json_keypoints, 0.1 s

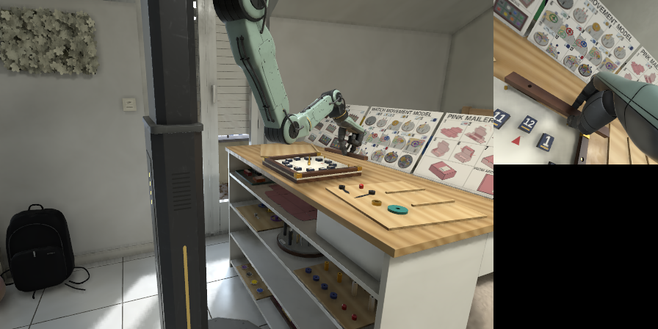R 685 234 91, 0 -1 -100, 100 -5 0, 6, tips 19 38 148, 21 73 149, 8 54 76, -14 52 67. Base. Camera -231 -804 371, 37 90 -25, 93 -38 0
{"arm": {"points": [685.0, 235.0, 211.2, 671.6, 234.3, 91.2, 697.9, 233.1, 91.2], "thumb": [19.2, 38.3, 147.9], "index": [21.1, 73.4, 149.3], "middle": [8.1, 53.9, 75.6], "ring": [-14.2, 52.0, 67.5]}, "base": [0.0, 0.0, 0.000]}

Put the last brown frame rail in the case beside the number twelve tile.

{"arm": {"points": [679.7, 272.5, 203.0, 669.4, 272.9, 83.1, 689.4, 272.3, 83.0], "thumb": [21.7, 54.6, 142.6], "index": [24.2, 56.8, 143.7], "middle": [8.0, 53.9, 75.5]}}
